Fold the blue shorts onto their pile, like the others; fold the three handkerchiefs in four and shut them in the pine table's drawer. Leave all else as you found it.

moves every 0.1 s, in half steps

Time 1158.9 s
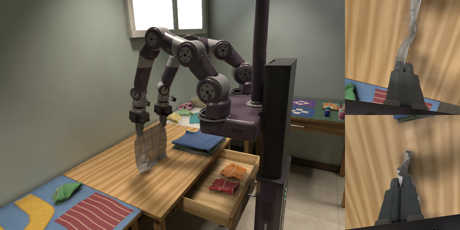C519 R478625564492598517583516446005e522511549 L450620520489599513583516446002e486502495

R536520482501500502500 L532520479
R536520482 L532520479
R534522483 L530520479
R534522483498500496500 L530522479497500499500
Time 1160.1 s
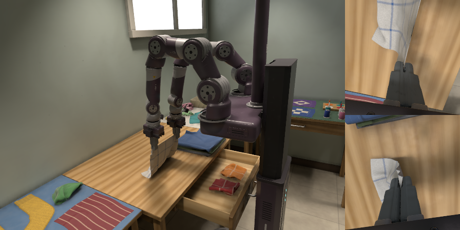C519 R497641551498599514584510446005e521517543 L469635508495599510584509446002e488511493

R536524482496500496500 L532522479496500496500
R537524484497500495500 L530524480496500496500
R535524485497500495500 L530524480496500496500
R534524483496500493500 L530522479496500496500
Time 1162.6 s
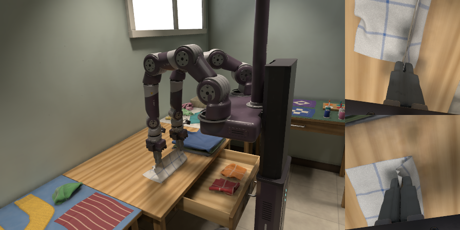C519 R500660550507599508582499442005e512534544 L471654508504600505582500443002e481529499

R487514513503504501500 L477516516502504499500
R487514513 L479516515503504501500
R488514513504504500500 L478516513504504503500
R488516513 L479516513
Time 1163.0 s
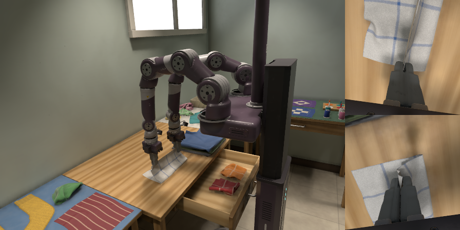C519 R497663553507599510580500441005e511538545 L466658511504600506580500440002e477533500

R487516511503504501500 L480518514503502501500
R489516510504504500500 L480520514504504500500
R492514511 L482518513505504502500
R491514509503502501500 L485518510
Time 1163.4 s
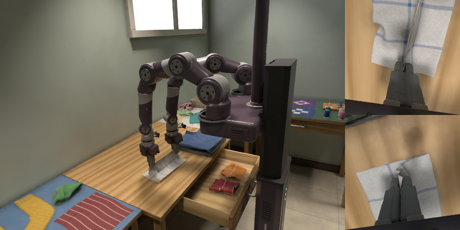C519 R493667555507599512579502438005e510543546 L461663515504600509579502438002e475538500

R491514509505504502500 L487518509503502501500
R493512508 L487518511504504500500
R493512508504502500500 L485516510505502502500
R493512508504502500500 L488516508
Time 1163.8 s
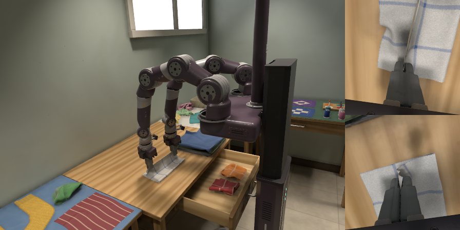C519 R491670557507599515577504437005e510547546 L458667517504599511577504437002e474544500

R495512507504502500500 L490516507504502500500
R496512506504500500500 L492516506504502500500
R496510504504500500500 L492516506504500500500
R496508504504502500500 L494514505504500500500
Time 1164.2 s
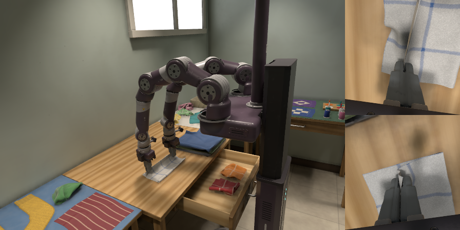C519 R489672558507598518577506437005e510551545 L456671518505599513577505436002e473549499

R497506504 L493510504504502500500
R499504503502500499500 L496508502
R504502503502500499500 L498506501
R504500503 L500500500501500502500
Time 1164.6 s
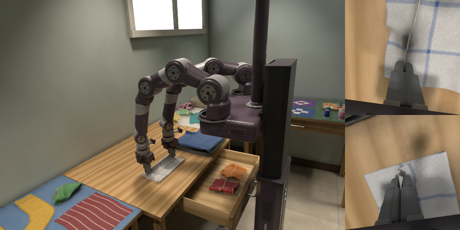C519 R488674558508598520577506436005e510552545 L455674519505599516576506436002e473551499

hold
L502498499
hold
hold
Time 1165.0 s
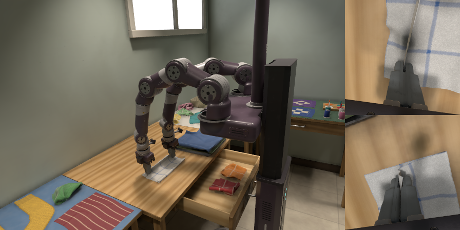C519 R488674558508598520577507436005e510552545 L455674519505599516576507436002e473552498

R501498502497500495500 L499498503496500496500
R499498503493500490510 L499498503493500490506
R496500506489500487500 L499498503489500487500
R494498505488500486500 L497496504488500486510
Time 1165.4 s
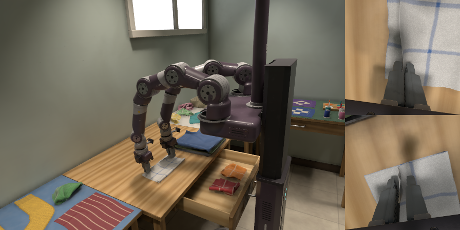C519 R487674559514598515577499436015e509554547 L454674519511599511577499436006e471552501

R496498504489500487500 L497496504489500487500
R497498504490500489510 L497498504490500489509
R496498504491500491500 L497498504491500491500
R493496504492500493505 L496496504492500493506
